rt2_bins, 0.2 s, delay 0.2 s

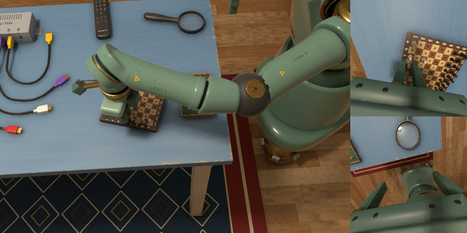R 409 54 914, 0 0 -100, 0 -100 0, 110. L 702 352 813, 0 0 -100, -28 -96 0, 16. Camera 583 780 1600, -1 -47 -88, -100 6 -2

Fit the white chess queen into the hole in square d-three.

0 128 128 128 128 128 128 0 128 128 130 128 128 128 255
